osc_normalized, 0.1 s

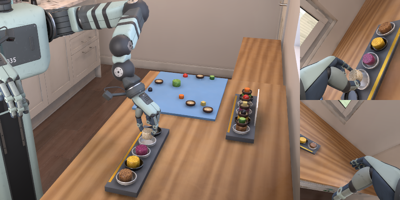R 511 -235 285, 0 0 -100, 100 0 0, 81, tips 13 -10 103, 18 89 104, 3 90 105, -11 90 102. L 563 152 65, 0 0 -100, -99 -15 0, 17, tips 13 -18 104, 13 -59 105, 5 -36 58, -8 -35 51. Base. Camera 1221 -558 639, -61 66 -43, 74 67 0

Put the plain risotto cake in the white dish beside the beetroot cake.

[0.000, 0.000, 0.000, 0.000, 0.000, 0.000, -1.00, 0.000, 0.000, 0.000, 0.000, 0.000, 0.000, 0.000, 0.000, 0.000, 0.000, 0.000, 0.000, -0.005, 0.011, 0.000, 0.000, 0.000, 0.000, 0.94, 0.000, 0.000, 0.000, 0.000, 0.000, 0.000, 0.000, 0.000, 0.000, 0.000, 0.000, 0.000, 0.000, 0.000, 0.000]
